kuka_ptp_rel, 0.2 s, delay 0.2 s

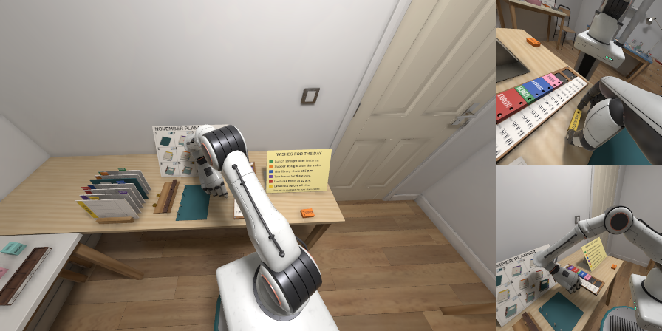R joints -12 51 77 -147 -112 53, 558 58 29, -1 -22 -97, -100 -1 1, 36, tips 22 27 177, 22 106 178, 9 62 105, -14 57 94, -31 55 85. Torso joints 475. Base. Camera 17 128 781, 64 -25 -73, -37 -93 0

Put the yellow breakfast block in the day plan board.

PTP_REL {A1 -0.01, A2 0.08, A3 -0.04, A4 -0.02, A5 0.05, A6 -0.02}
GRIP(18.0)
SET_thumb({thumb_x 0.8, thumb_y 7.5, thumb_z -1.3})
SET_index({index_x 0.5, index_y -8.0, index_z -1.2})
SET_middle({middle_x 0.0, middle_y 0.0, middle_z -1.0})
SET_ring({ring_x -0.2, ring_y -0.1, ring_z -1.1})
SET_little({little_x -0.1, little_y 0.4, little_z -1.5})
